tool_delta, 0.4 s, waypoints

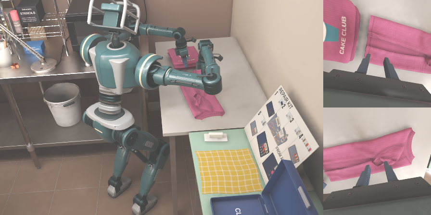R 187 1034 1598, 0 100 -1, 17 -1 -98, 38. L 93 1068 1842, 16 99 3, 17 0 -99, 39. Base. Camera 1973, -3 61 79, 100 5 0

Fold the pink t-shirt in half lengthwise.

R504496496500500500497 L494497496500501500497 B500500500
